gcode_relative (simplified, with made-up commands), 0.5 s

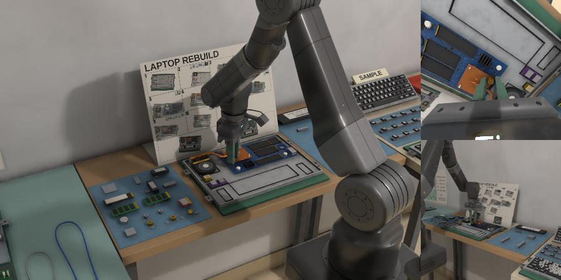R 535 58 40, 0 0 -100, -61 79 0, 20. Base. Camera -507 653 835, 76 -38 -52, -45 -89 -1

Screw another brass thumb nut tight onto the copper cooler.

G91 G1 X-21.5 Y40.5 Z25.3 A0.0 B0.0 C23.9 S24.8
